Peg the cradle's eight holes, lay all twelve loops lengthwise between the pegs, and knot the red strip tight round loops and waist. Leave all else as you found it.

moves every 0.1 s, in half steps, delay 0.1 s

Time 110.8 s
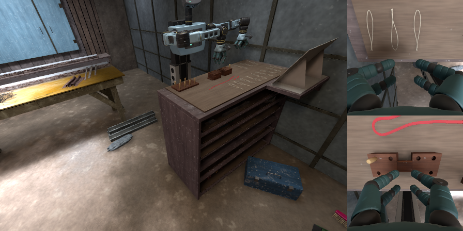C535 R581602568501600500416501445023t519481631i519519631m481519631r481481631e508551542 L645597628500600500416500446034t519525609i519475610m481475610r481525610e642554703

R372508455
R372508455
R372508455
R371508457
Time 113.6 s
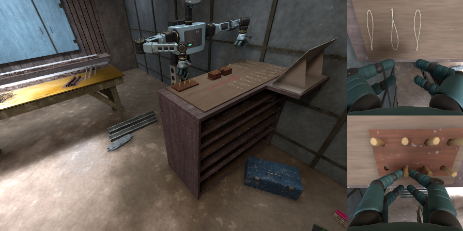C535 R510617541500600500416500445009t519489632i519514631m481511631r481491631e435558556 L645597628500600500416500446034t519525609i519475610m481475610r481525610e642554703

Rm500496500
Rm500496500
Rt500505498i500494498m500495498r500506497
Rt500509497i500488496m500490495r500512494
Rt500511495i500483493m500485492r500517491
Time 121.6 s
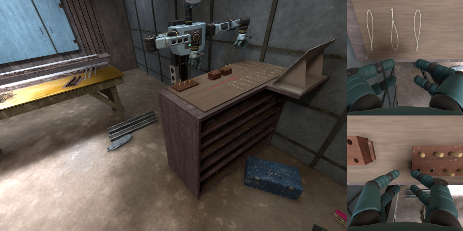C535 R530604547501600500416501445022t519481631i519519631m481519631r481481631e456554542 L645597628500600500416500446034t519525609i519475610m481475610r481525610e642555703

R374510455
R379512455
R393522455
R412528460
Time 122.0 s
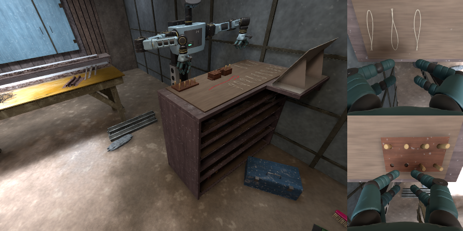C535 R509606539501600500416501445022t519481631i519519631m481519631r481481631e436556555 L645597628500600500416500446034t519525609i519475610m481475610r481525610e642555703

R445524471
hold
hold
hold
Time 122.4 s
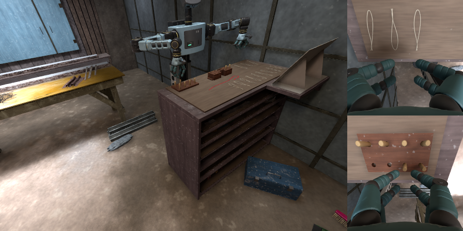C535 R500610534501600500416501445022t519481631i519519631m481519631r481481631e429556563 L645597628500600500416500446034t519525609i519475610m481475610r481525610e642555703

hold
hold
hold
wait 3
R500514504
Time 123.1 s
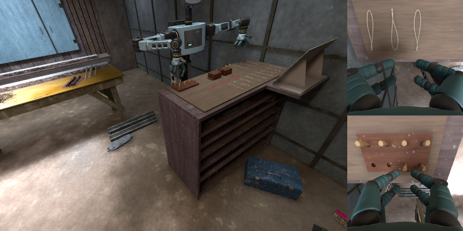C535 R500610534500600500416500445022t519481631i519519631m481519631r481481631e429556563 L645597628500600500416500446034t519525609i519475610m481475610r481525610e642555703

R501528506
R500540504
R501542503
R499530502
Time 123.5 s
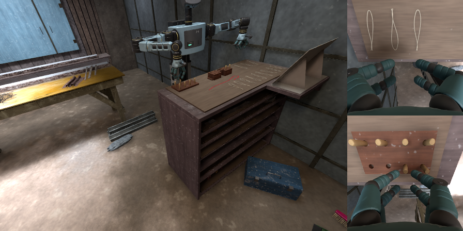C535 R500615535500600500416500445022t519481631i519519631m481519631r481481631e429557563 L645597628500600500416500446034t519525609i519475610m481475610r481525610e642555703

hold
hold
Rt500505500i500496500m500496500r500504500
hold
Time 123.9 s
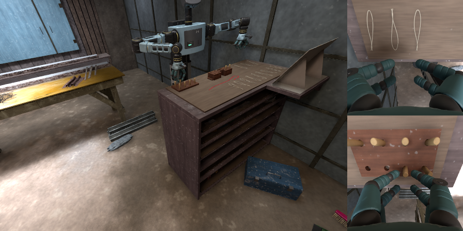C535 R500617535500600500416500445021t519482631i519519631m481519631r481481631e429557562 L645597628500600500416500446034t519525609i519475610m481475610r481525610e642555703

Rt500505500m500496500r500504500
Rt500505500i500496500m500496500r500504500
Rt500505500m500496500r500504500
Rt500505500i500496500m500496500r500504500
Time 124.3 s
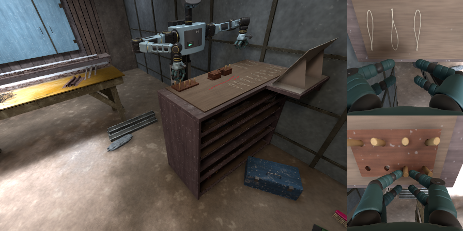C535 R500617535500600500416500445010t519488631i519514631m481514631r481486631e429557562 L645597628500600500416500446034t519525609i519475610m481475610r481525610e642555703

Rt500500499i500501500m500496500r500504500
R499500502t500499499m500496500r500504500
Rt500499500m500496500r500504500
Rm500496500r500504500
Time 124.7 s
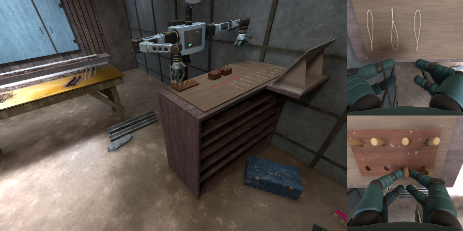C535 R500617535500600500416500445011t519489631i519515631m481509631r481491631e429557562 L645597628500600500416500446034t519525609i519475610m481475610r481525610e642555703

Rm500496500r500504500
Rt500502499i500498499m500498499r500502499
Rt500507497i500491497m500492496r500508496
Rt500505500i500496500m500497500r500503500
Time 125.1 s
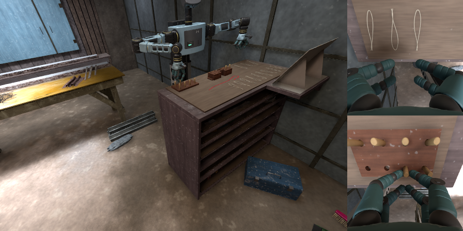C535 R500617535500600500416500445010t519489631i519515631m481507631r481493631e429557562 L645597628500600500416500446034t519525609i519475610m481475610r481525610e642555703

Rt500502499i500497499m500496498r500504498
Rt500505497i500491496m500490495r500510495
Rt500509495i500484493m500484492r500516492
hold
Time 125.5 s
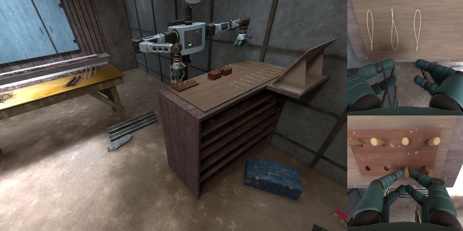C535 R500617535500600500416500445007t519491630i519514630m481506630r481494630e429557562 L645597628500600500416500446034t519525609i519475610m481475610r481525610e642555703

Ri500486494
hold
R499494502
R499472502
R499448502
R508434503
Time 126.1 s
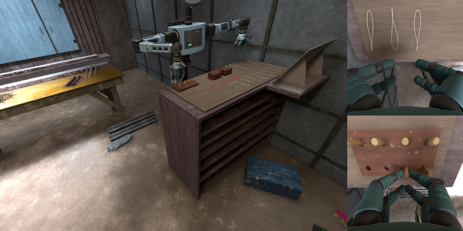C535 R500616535500600500416500445006t519491630i519513630m481505630r481495631e429557563 L645597628500600500416500446034t519525609i519475610m481475610r481525610e642555703

R520434506
R555448511
R587462516e567490433
R613474520e592486419
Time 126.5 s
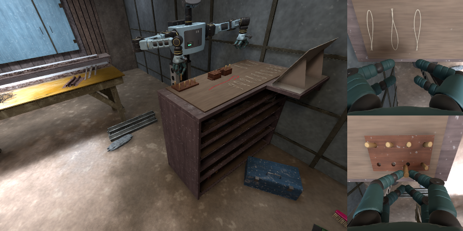C535 R504605535500600500416500445006t519491630i519513630m481505630r481495631e431556560 L644597628500600500416500446034t519525609i519475610m481475610r481525610e642555703

R624480522e606482421
R627484525
R626484526
R627484525
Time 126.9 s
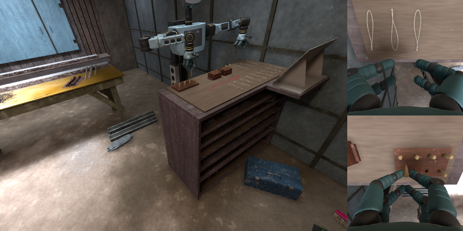C535 R525601539499600500416500445006t519491630i519513630m481505630r481495631e449554546 L645597628500600500416500446034t519525609i519475610m481475610r481525610e642555703

R627484525
R626486529
R624490537
R618496550
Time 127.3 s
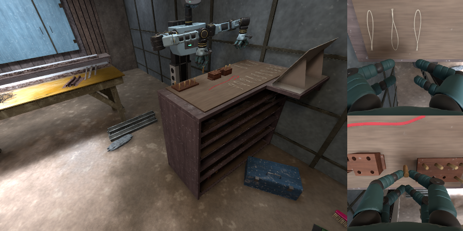C535 R547599543499600500416499445006t519491630i519513630m481505630r481495631e471551538 L645597628500600500416500446034t519525609i519475610m481475610r481525610e642555703

R611502560
R600510562
R590516560
R571524548
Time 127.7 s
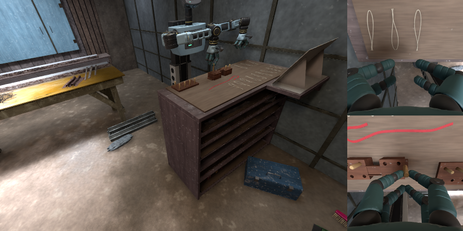C535 R567599552499600500416499445006t519491630i519513630m481505630r481495631e493550538 L645597628500600500416500446034t519525609i519475610m481475610r481525610e642555703

R553528536
R529522521
hold
hold
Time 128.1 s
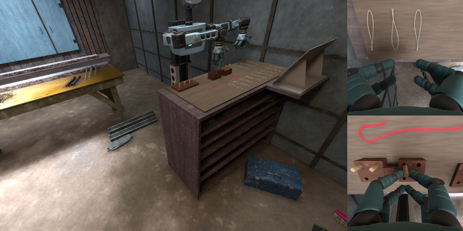C535 R578603559499600500416499445006t519491630i519513630m481505630r481495631e504552540 L645597628500600500416500446034t519525609i519475610m481475610r481525610e642555703

R497500501
hold
R497502501
R496506500
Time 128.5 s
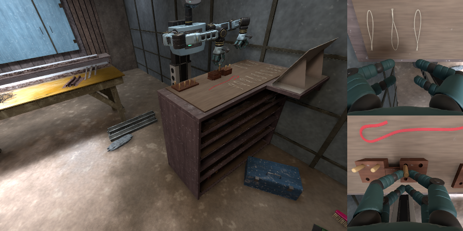C535 R579603560500600500416500445006t519491630i519513630m481505630r481495631e505552540 L645597628500600500416500446034t519525609i519475610m481475610r481525610e642555703

R494510501
R494512501
R494514501
R497514501
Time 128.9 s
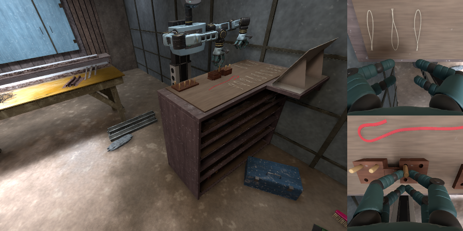C535 R578605560500600500416500445006t519491630i519513630m481505630r481495631e504553540 L645597628500600500416500446034t519525609i519475610m481475610r481525610e642555703

R497514501
hold
hold
hold
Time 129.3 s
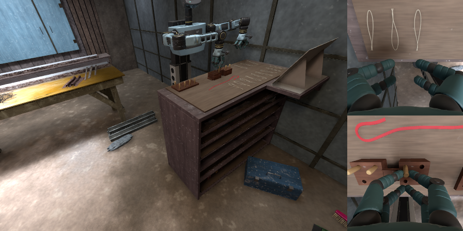C535 R578607560500600500416500445006t519491630i519513630m481505630r481495631e504554540 L645597628500600500416500446034t519525609i519475610m481475610r481525610e642555703

R498502499t500511495i500481491m500481489r500519489
R498506499t500519490i500469482m500470479r500530479
R497512501t500525484i500462472m500463469r500537469
R497520501r500537469
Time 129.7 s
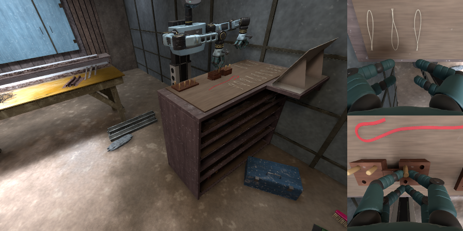C535 R578607560500600500416500445005t519491630i519512630m481505630r481495630e504554540 L645597628500600500416500446034t519525609i519475610m481475610r481525610e642555703

R497524501
R497526501t500524485
R497522501
hold
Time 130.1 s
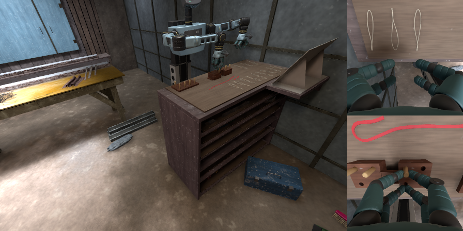C535 R578611560500600500416500445004t519492629i519512630m481505630r481495630e504555540 L645597628500600500416500446034t519525609i519475610m481475610r481525610e642555703

hold
R496502500t500519490i500470481m500470479r500530479
R496496500t500507497i500489495m500489494r500511494
R497492498t500499500i500501500m500501500r500499500
R497484501t500497500i500503500m500503500r500497500
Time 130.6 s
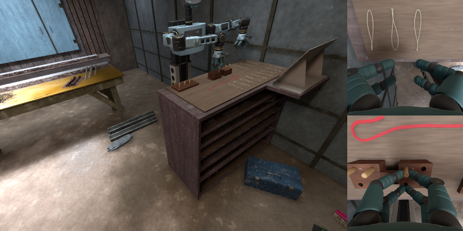C535 R578611560500600500416500445005t519491629i519513630m481505630r481495630e504556540 L645597628500600500416500446034t519525609i519475610m481475610r481525610e642555703

R497470501t500495500i500504500m500505500r500495500
R496456502t500491500i500508500m500511500r500489500e503472502
R494452498t500493501i500507501e497472501
R484456495i500502501
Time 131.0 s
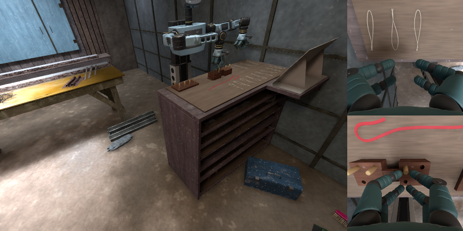C535 R578607560500600500416500445016t519485630i519517630m481511630r481489631e504554540 L645597628500600500416500446034t519525609i519475610m481475610r481525610e642555703

R447474483t500499501i500499501m500504500r500496500
R406490468
R376502460
R363508457
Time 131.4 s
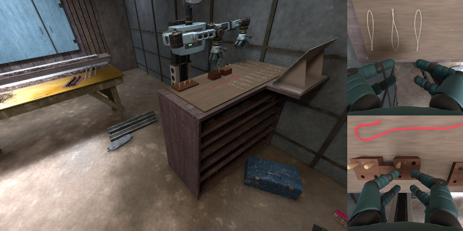C535 R571601557500600500416500445023t519481631i519520631m481518631r481482631e496551538 L645597628500600500416500446034t519525609i519475610m481475610r481525610e642555703

R363508457
R365508458
R365508458
R365510458
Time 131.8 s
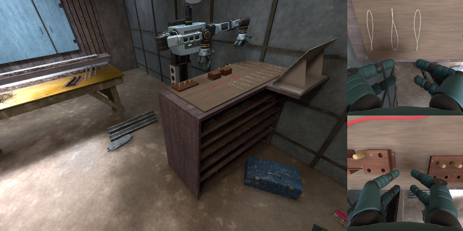C535 R548602549501600500416501445022t519481631i519519631m481519631r481481631e472553537 L645597628500600500416500446034t519525609i519475610m481475610r481525610e642555704

R363510457
R363510457
R364508456
R366508457
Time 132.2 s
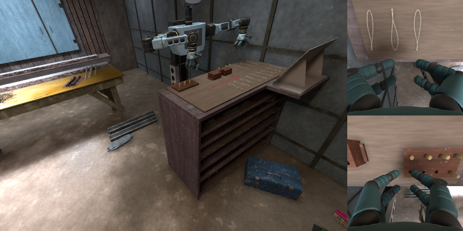C535 R525604542501600500416501445022t519481631i519519631m481519631r481481631e448555546 L645597628500600500416500446034t519525609i519475610m481475610r481525610e642555703

R368510458
R372514458
R388522456
R408528458
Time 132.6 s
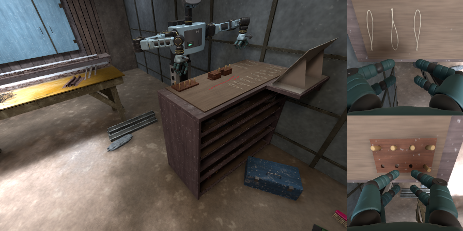C535 R502606534501600500416501445022t519481631i519519631m481519631r481481631e430556561 L645597628500600500416500446034t519525609i519475610m481475610r481525610e642555703

R443524470
R471514486
hold
hold
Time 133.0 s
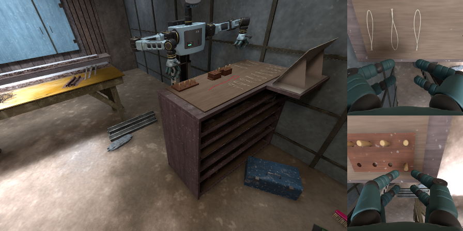C535 R490610528501600500416501445022t519481631i519519631m481519631r481481631e425556568 L645597628500600500416500446034t519525609i519475610m481475610r481525610e642555703

hold
R499514502
R497528501
R498540499
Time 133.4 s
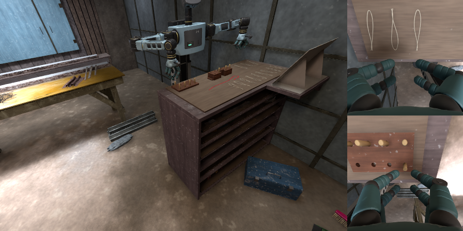C535 R490610528500600500416500445022t519481631i519519631m481519631r481481631e425556568 L645597628500600500416500446034t519525609i519475610m481475610r481525610e642555703

R499540502
R499528502
hold
R499502502
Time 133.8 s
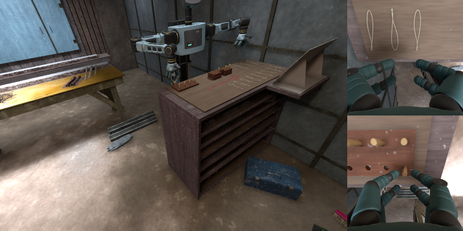C535 R490617528500600500416500445022t519481631i519519631m481519631r481481631e425556568 L645597628500600500416500446034t519525609i519475610m481475610r481525610e642555703

Rt500505500i500495500m500496500r500504500
hold
Rt500505500i500495500r500504500
Rt500505500i500495500m500496500r500504500
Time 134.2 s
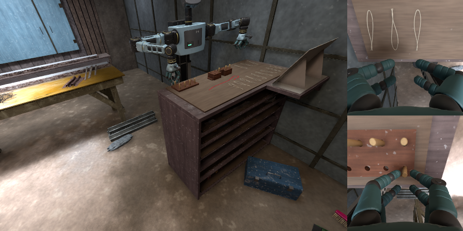C535 R490617528500600500416500445015t519485631i519516631m481516631r481484631e425556568 L645597628500600500416500446034t519525609i519475610m481475610r481525610e642555703

Rt500505500i500495500m500496500r500504500
Rt500505500i500495500r500504500
Rt500499500i500500499m500496501r500504501
Ri500500499m500496500r500504500
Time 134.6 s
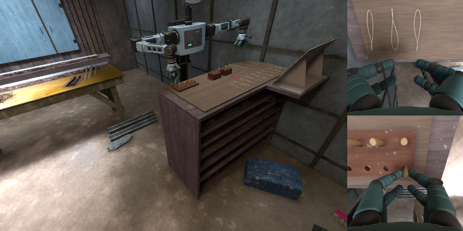C535 R490617528500600500416500445008t519489632i519513632m481512631r481488631e425556568 L645597628500600500416500446034t519525609i519475610m481475610r481525610e642555703

Rm500496500r500505500
Rm500495500r500505500
Rr500505500
Rt500503499i500496499m500497499r500503499
